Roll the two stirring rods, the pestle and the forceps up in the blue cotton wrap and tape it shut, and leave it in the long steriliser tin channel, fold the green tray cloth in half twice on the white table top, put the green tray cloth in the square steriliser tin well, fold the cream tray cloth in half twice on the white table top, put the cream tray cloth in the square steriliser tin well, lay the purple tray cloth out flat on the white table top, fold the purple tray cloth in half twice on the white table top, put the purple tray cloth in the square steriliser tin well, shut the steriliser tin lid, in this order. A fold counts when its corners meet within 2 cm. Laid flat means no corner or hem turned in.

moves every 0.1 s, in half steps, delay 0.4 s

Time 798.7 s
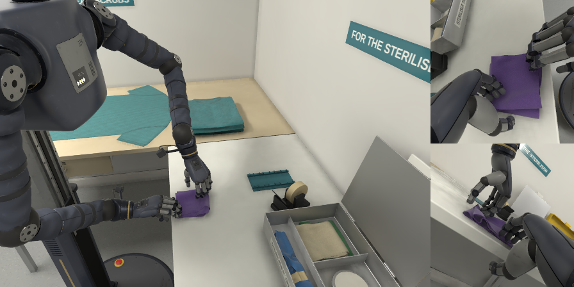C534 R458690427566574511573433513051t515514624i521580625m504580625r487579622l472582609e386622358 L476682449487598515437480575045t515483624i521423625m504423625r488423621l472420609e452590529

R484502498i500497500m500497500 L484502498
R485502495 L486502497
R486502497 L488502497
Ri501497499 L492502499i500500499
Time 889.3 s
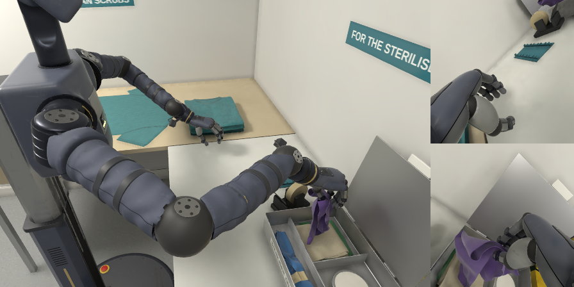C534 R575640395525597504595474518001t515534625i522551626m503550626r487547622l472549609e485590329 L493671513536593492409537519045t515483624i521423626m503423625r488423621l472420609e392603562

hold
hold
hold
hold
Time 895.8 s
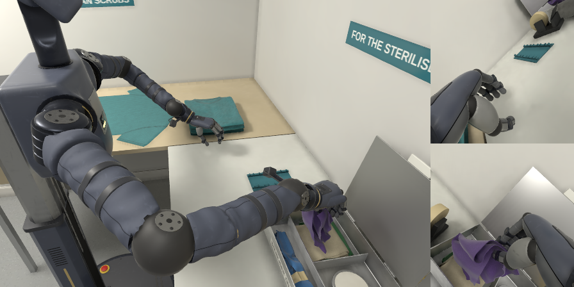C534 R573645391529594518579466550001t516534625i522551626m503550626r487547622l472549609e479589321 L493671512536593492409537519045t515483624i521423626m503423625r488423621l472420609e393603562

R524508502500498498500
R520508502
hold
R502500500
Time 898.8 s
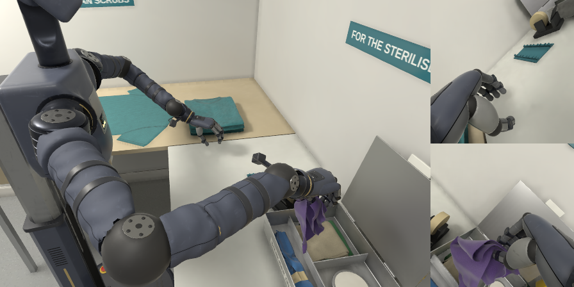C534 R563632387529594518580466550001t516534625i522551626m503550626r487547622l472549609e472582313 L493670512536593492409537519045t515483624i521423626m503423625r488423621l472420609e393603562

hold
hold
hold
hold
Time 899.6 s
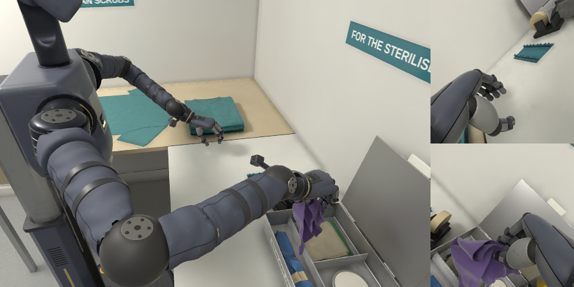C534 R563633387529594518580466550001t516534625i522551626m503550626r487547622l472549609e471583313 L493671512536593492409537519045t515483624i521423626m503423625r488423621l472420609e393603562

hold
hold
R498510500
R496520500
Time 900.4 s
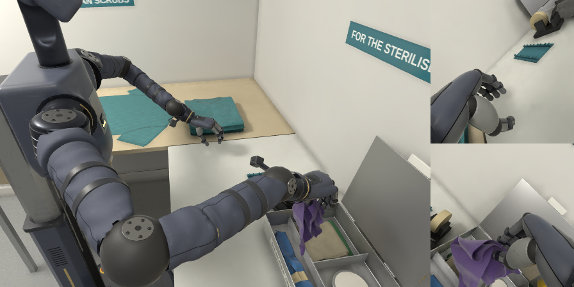C534 R562634387529594518580466550001t516534625i522551626m503550626r487547622l472549609e471583313 L493671512536593492409537519045t515483624i521423626m503423625r488423621l472420609e393603562

R508524501
R510522503
R514518503
R519512504
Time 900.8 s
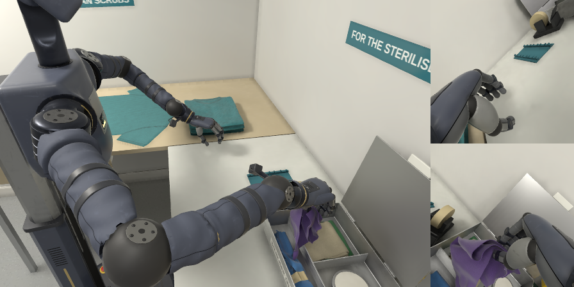C534 R562640387529594518580466550001t516534625i522551626m503550626r487547622l472549609e471585313 L493670512536593492409537519045t515483624i521423626m503423625r488423621l472420609e393603562

R522510504
R522508504500498500500e518494516
R522506504e518490516
R522504504
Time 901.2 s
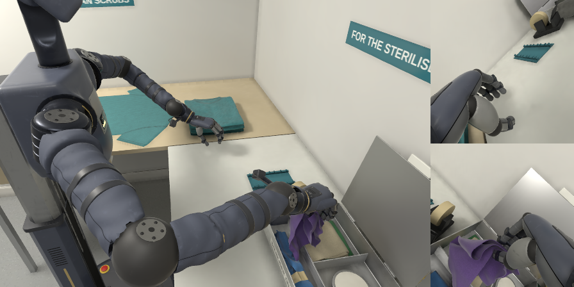C534 R565645388529594518580466550001t516534625i522551626m503550626r487547622l472549609e474587315 L493671512536593492409537519045t515483624i521423626m503423625r488423621l472420609e393603562

R522504504
R522504504
R523504506500498498500
R522504504
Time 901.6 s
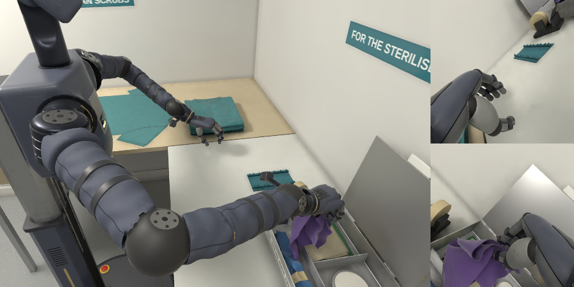C534 R570646389529594519579466551001t516534625i522551626m503550626r487547622l472549609e477586319 L493671512536593492409537519045t515483624i521423626m503423625r488423621l472420609e393603562

R522504504
R523502506
R523502506502498498500
R524502504
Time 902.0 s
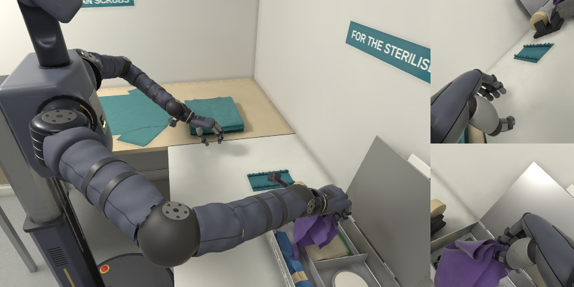C534 R575648390529594519578466552001t516534625i522551626m503550626r487547622l472549609e481586323 L493670512536593492409537519045t515483624i521423626m503423625r488423621l472420609e393603562

R522502504
R518504502
R512502501
R504500500
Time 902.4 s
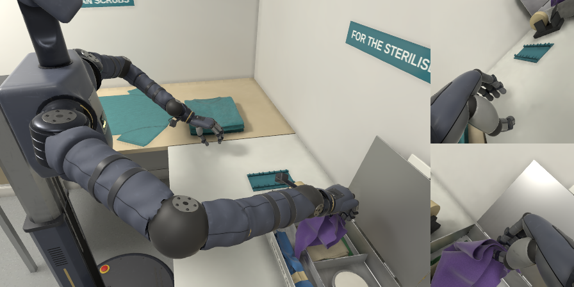C534 R580648391530593520578464552001t516534625i522551626m503550626r487547622l472549609e484587327 L493671512536593492409537519045t515483624i521423626m503423625r488423621l472420609e393603562

hold
hold
hold
hold
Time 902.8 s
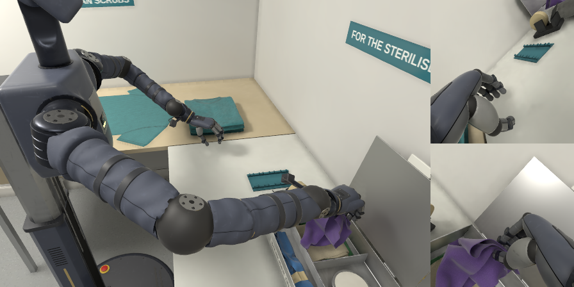C534 R584649391530593520578464552001t516534625i522551626m503550626r487547622l472549609e486589330 L493671512536593492409537519045t515483624i521423626m503423625r488423621l472420609e393603562

hold
hold
hold
hold
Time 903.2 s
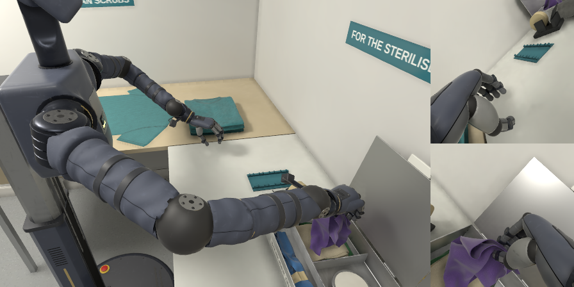C534 R584649391530593520578464552001t516534625i522551626m503550626r487547622l472549609e486589330 L493671512536593492409537519045t515483624i521423626m503423625r488423621l472420609e393603562

hold
hold
R494490499500502500500e497482494
R489480495500504502500e495468488
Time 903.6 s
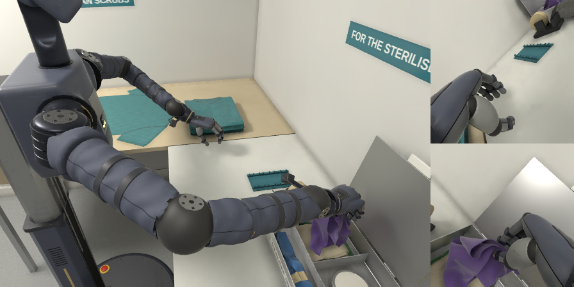C534 R584649391530593520578464552001t516534625i522551626m503550626r487547622l472549609e486589330 L493671512536593492409537519045t515483624i521423626m503423625r488423621l472420609e393603562

R485476493500504502500
R483476494498506502500
R483474494498506502500
R485476493500506500500
R483480492500506500500
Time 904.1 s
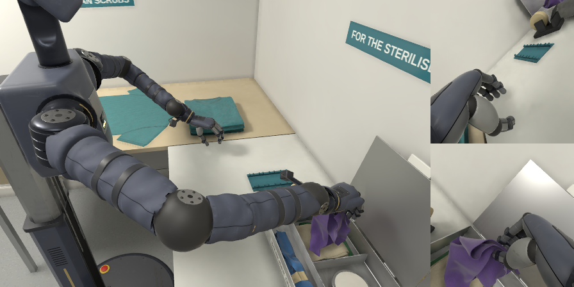C534 R582646390529594519579465550001t516534625i522551626m503550626r487547622l472549609e486585329 L493671512536593492409537519045t515483624i521423626m503423625r488423621l472420609e393603562

R481482490500506502500
R479484490500506502500
R479488490498506500500
R481492490500506500500
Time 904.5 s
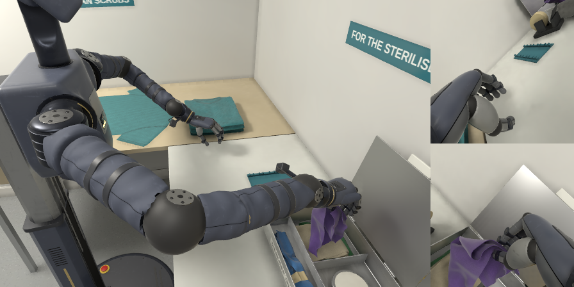C534 R579641389530594517581465547001t516534625i522551626m503550626r487547622l472549609e483582325 L493671512536593492409537519045t515483624i521423626m503423625r488423621l472420609e393603562

R483494488500506500500
R485500490
R487508493
R492512499
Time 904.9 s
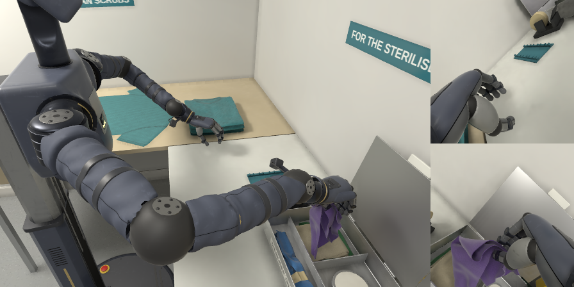C534 R574638387530594515584466543001t516534625i522551626m503550626r487547622l472549609e479581321 L493671512536593492409537519045t515483624i521423626m503423625r488423621l472420609e393603562

R496516500
R496518502
R498518504
R499518506
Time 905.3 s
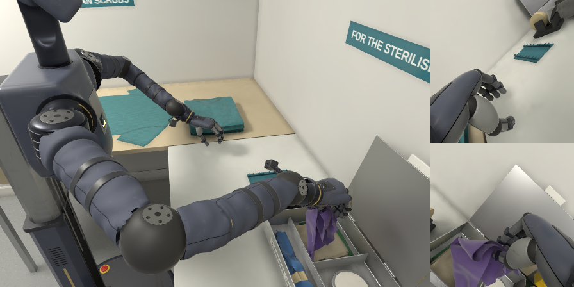C534 R571638385531594515585466541001t515534625i522551626m503550626r487547622l472549609e476582318 L493670512536593492409537519045t515483624i521423626m503423625r488423621l472420609e393603562

R499518506
R499518506
R498518504
R498518504
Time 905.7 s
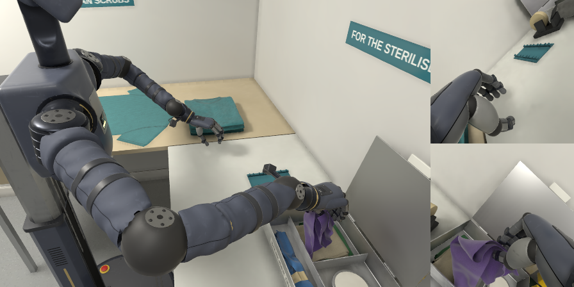C534 R571642385531594515584466541001t515534625i522551626m503550626r487547622l472549609e477584318 L493671512536593492409537519045t515483624i521423626m503423625r488423621l472420609e393603562

R498514504
R498508504
hold
R500500500
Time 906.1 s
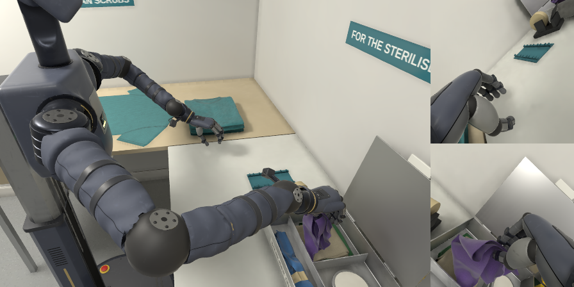C534 R571646386530594515585466541001t515534625i522551626m503550626r487547622l472549609e477586319 L493671512536593492409537519045t515483624i521423626m503423625r488423621l472420609e393603562

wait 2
R502486500500504500500
R506474501500508500500
R508468503500510500500e504490504
R509468505500510500500e507488505
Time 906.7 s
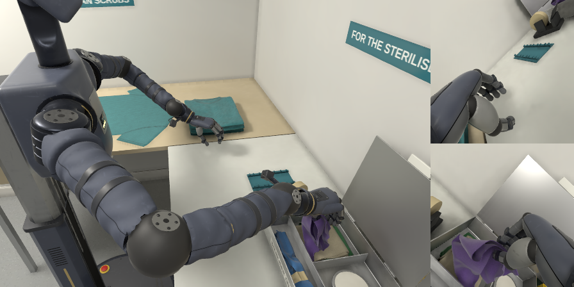C534 R570648387530594515585466541001t515534625i522551626m503550626r487547622l472549609e478587319 L493671512536593492409537519045t515483624i521423626m503423625r488423621l472420609e393603562

R508470503500510500500e504492504
R508476503500510500500e504494504
R506484503500510500500
R506490503500508500500
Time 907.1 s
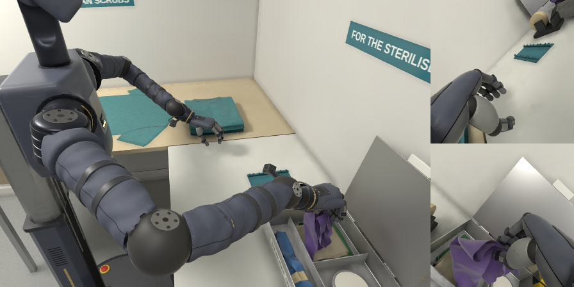C534 R572643387531594513586466537001t515534625i522551626m503550626r487547622l472549609e478586320 L493670512536593492409537519045t515483624i521423626m503423625r488423621l472420609e393603562

R506494501500508500500
R504498502500510500500
R504498502500510500500
R506498501500508500500
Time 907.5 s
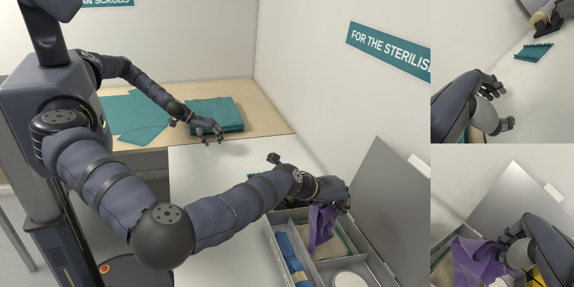C534 R574638388532594511589466530001t515534625i522551626m503550626r487547622l472549609e479585321 L493671512536593492409537519045t515483624i521423626m503423625r488423621l472420609e393603562

R506498501500508500500
R504498502500508500500
R504498502500508500500
R504498502500508500500
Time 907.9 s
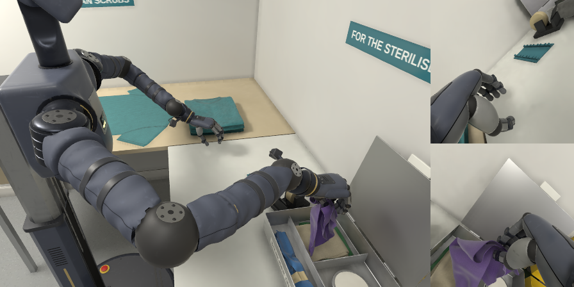C534 R575637388533594509591466524001t515534625i522551626m503550626r487547622l472549609e480585322 L493670512536593492409537519045t515483624i521423626m503423625r488423621l472420609e393603562

R506498503500508500500
R506498503500510500500
R504498502500510500500
R504498502498508500500
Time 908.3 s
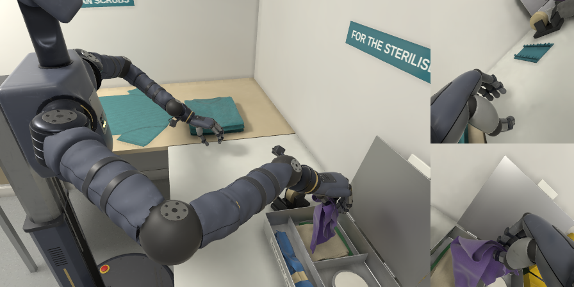C534 R576637388533594507592466518001t515534625i522551626m503550626r487547622l472549609e482586324 L493671512536593492409537519045t515483624i521423626m503423625r488423621l472420609e393603562

R506498501498508500500
R506498501500508498500
R504498502500508500500
R504498504500508500500
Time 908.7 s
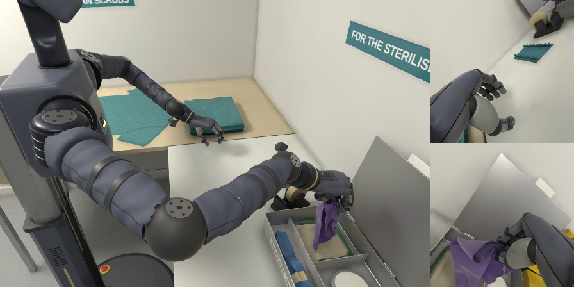C534 R577637389534594505593466512001t515534625i522551626m503550626r487547622l472549609e483587325 L493671512536593492409537519045t515483624i521423626m503423625r488423621l472420609e393603562

R506498503500510500500
R506500501500508500500
R504502502500506500500
R502508500
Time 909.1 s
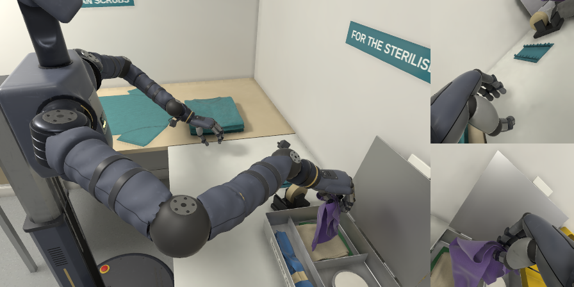C534 R578636389534594502594466506001t515534625i522551626m503550626r487547622l472549609e484587327 L493671512536593492409537519045t515483624i521423626m503423625r488423621l472420609e393603562

R500510500500502500500
R500510500
hold
hold
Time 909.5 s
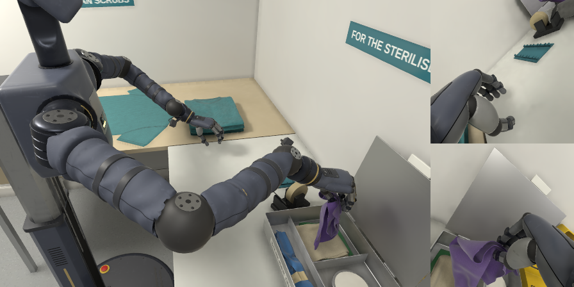C534 R580636390534594500594466501001t515534625i522551626m503550626r487547622l472549609e486588330 L493671512536593492409537519045t515483624i521423626m503423625r488423621l472420609e393603562

hold
hold
hold
hold
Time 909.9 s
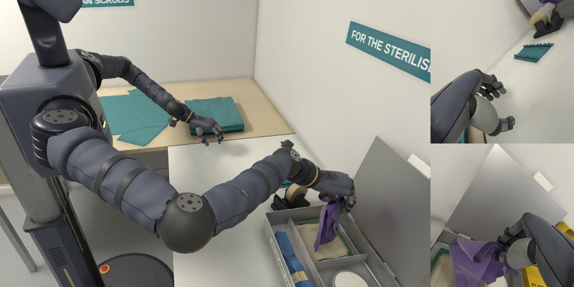C534 R580638389534594500594466500001t515534625i522551626m503550626r487547622l472549609e486589330 L493671512536593492409537519045t515483624i521423626m503423625r488423621l472420609e393603562

hold
hold
hold
R498506500
R496512500
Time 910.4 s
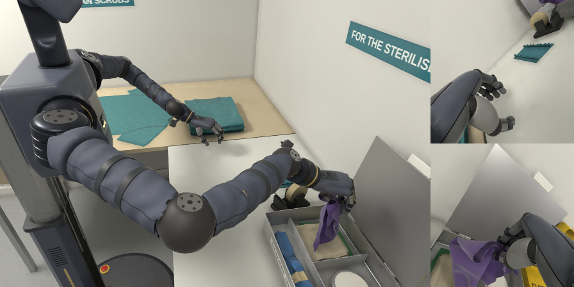C534 R580638390534594500594466500001t515534625i522551626m503550626r487547622l472549609e486589330 L493671512536593492409537519045t515483624i521423626m503423625r488423621l472420609e393603562

R494516503
R494514503
R496514502
R498514502
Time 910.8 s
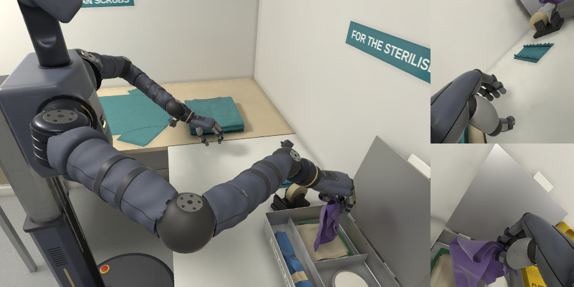C534 R580639390534594500594466500001t515534625i522551626m503550626r487547622l472549609e486589330 L493671512536593492409537519045t515483624i521423626m503423625r488423621l472420609e393603562

R498516502500500498500
R498516500500498498500
R498516502
R500514500e502500504
